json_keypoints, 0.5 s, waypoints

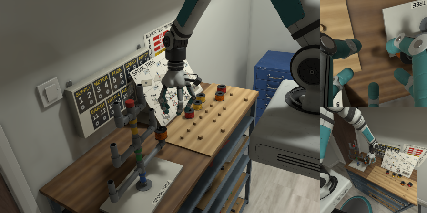R 517 -36 210, -5 22 -97, 89 46 6, 64, tips 0 -40 147, 38 -12 146, 23 32 146, -24 33 146, -38 -12 147. Base. Camera 12 757 767, 51 -70 -50, -84 -54 -10
{"arm": {"points": [523.2, -62.6, 326.6, 480.1, -55.7, 207.2, 554.7, -16.9, 212.2], "thumb": [0.0, -40.1, 146.7], "index": [37.8, -12.0, 146.3], "middle": [23.5, 32.2, 146.4], "ring": [-23.8, 32.6, 146.3], "little": [-37.7, -12.3, 146.9]}, "base": [0.0, 0.0, 0.000]}

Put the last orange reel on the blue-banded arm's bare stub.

{"arm": {"points": [529.9, -226.0, 283.9, 491.8, -258.1, 166.9, 554.5, -202.6, 161.4], "thumb": [0.0, -39.7, 146.6], "index": [37.5, -11.8, 146.2], "middle": [23.2, 31.9, 146.3], "ring": [-23.4, 32.2, 146.3], "little": [-37.9, -12.2, 146.8]}}
